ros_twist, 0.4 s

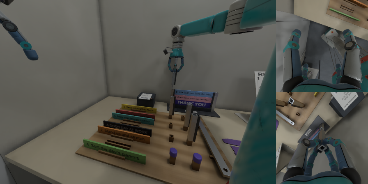R 412 -684 260, -1 1 -100, 41 -91 -1, 10, tips 0 -13 123, 14 0 124, 0 11 124, -16 0 123. L 419 6 325, 0 0 -100, 0 -100 0, 126, tips 0 73 123, 73 0 123, 0 -73 123, -73 0 123. Base. Head -46 17. Camera 142 -67 311, 66 -68 -30, -72 -70 0

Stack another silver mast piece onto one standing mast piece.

right_twist: {linear: {x: -0.003, y: -0.002, z: -0.024}, angular: {x: 0.00, y: 0.00, z: 0.00}}
right_gripper: {position: 0.000}
right_thumb: {thumb_x: 0.000, thumb_y: 0.000, thumb_z: 0.000}
right_index: {index_x: 0.000, index_y: 0.000, index_z: 0.000}
right_middle: {middle_x: 0.000, middle_y: 0.000, middle_z: 0.000}
right_ring: {ring_x: 0.000, ring_y: 0.000, ring_z: 0.000}
left_twist: {linear: {x: 0.000, y: 0.000, z: 0.000}, angular: {x: 0.00, y: 0.00, z: 0.00}}
left_gripper: {position: 0.126}
left_thumb: {thumb_x: 0.000, thumb_y: 0.000, thumb_z: 0.000}
left_index: {index_x: 0.000, index_y: 0.000, index_z: 0.000}
left_middle: {middle_x: 0.000, middle_y: 0.000, middle_z: 0.000}
left_ring: {ring_x: 0.000, ring_y: 0.000, ring_z: 0.000}
cmd_vel: {linear: {x: 0.000, y: 0.000}, angular: {z: 0.000}}
head: {pan: 0.00, tilt: 0.00}
